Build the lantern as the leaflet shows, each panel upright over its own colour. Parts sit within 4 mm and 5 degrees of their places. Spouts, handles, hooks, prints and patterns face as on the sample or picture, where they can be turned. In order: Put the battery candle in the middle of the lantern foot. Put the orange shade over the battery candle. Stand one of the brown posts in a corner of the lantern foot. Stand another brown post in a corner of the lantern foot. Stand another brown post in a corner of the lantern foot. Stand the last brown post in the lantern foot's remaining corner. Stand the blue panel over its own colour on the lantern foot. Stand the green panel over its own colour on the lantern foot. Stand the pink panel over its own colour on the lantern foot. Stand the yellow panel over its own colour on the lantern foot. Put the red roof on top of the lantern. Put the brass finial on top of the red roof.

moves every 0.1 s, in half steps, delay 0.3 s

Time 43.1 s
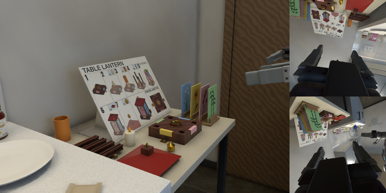C515 R630538489413528459542496409094e676461543 L563532391426524563435500424094e592454335

hold
B502503498
B507509494
L499500498 B514519489
R493500497 B521528484
B527536478
B532542474
B537548471
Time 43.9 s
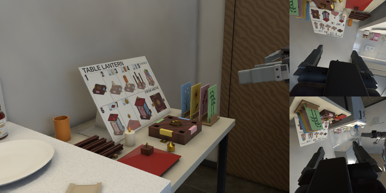C515 R624538488412527462539496408094e671461540 L555531391428523566433499426094e581454334

B540551468
B541552467
B541552468
B540551469
B537548470
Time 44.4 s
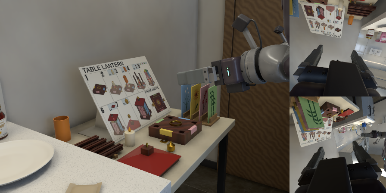C515 R600538484408528472529496404094e654461531 L520532396436524573425500434094e542454337

B533543473
B528537478
B522529483
B515520487
B508511493
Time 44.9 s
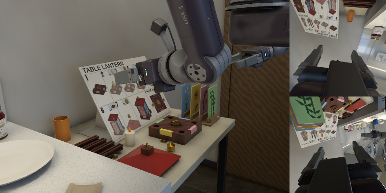C515 R576539483406528481519496402094e636461525 L488532404444524579418500442094e504454343

hold
R507498500 L507496500
hold
hold
hold
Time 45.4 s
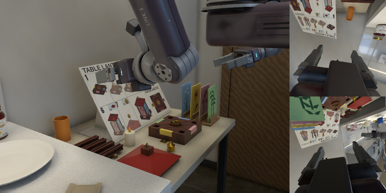C515 R572538484405528483516496401094e632461523 L482531406446524581417500444094e496454344

R498500501504500499460
R501498502512498499460
R502496503522496499460
R502496503529494499460
R501498504534494500460
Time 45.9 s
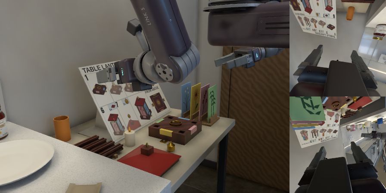C515 R572538484406529484517500401054e631461523 L481532406446524581417500444094e495454345

R501496504536494499485
R501496504538494498500
R502496506538492498500
R502496506535492497500
R502496506537492496500
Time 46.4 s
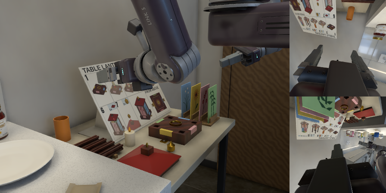C515 R572538485407534489522530407000e630457522 L481532406446524581417500444094e495454345

R501496504537490496500
R501498504537490496500
R502496506535490495500
R502496506535490495500
R502496506535488495500
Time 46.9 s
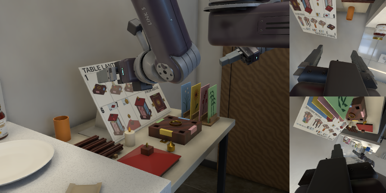C515 R572537487408540494531558425000e629453521 L481532406446524581417500444094e495454345

R501496504535488495500
R501496504535488495500
R503498505534488493500
R503498505533486494500
R502496506533486494500
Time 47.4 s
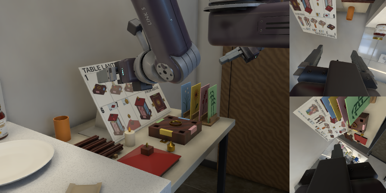C515 R572536488411546498541578452000e626448519 L481532406446524581417500444094e495454345

R502496506534486493500
R502496506534486493500
R502496506533486491500
R502496503533484491500
R503496505533484491500
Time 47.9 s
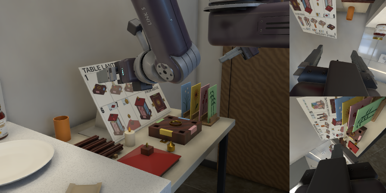C515 R573535490414551502550585483000e624444517 L481532406446524581417500444094e495454345

R502496506533484491500
R502496506533484491500
R502498506532482490500
R503498505530482491500
R502496503532482490500
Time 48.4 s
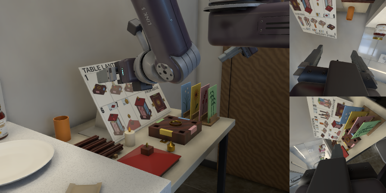C515 R573534492418556507557581518000e621439514 L481532406446524581417500444094e495454345

R503496505531482488500
R502496506529482489500
R502496506529480489500
R503496505529480489500
R502496503529480489500
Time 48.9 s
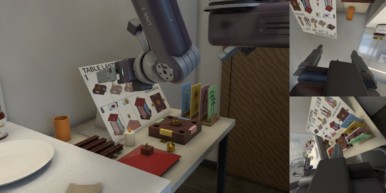C515 R573534493422562510558565549000e617434510 L481532406446524581417500444094e495454345

R502496506531480488500
R502496506528478488500
R503496505528478488500
R503496505527478486500
R503496505527478486500
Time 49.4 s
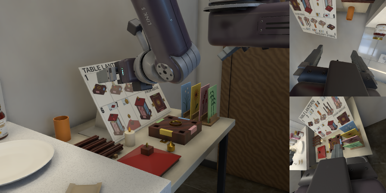C515 R573533494427567513552542575000e614429506 L481532406446524581417500444094e495454345

R503496505527478486500
R502496506527476486500
R502496506525476487500
R503496505522478489500
R504498502516484491500
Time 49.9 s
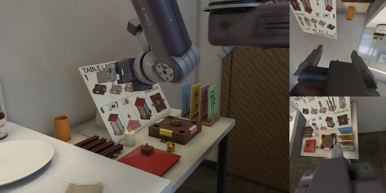C515 R574532496432572516538515591000e610424501 L481532406446524581417500444094e495454345

R502498503511490495500
hold
hold
hold
hold
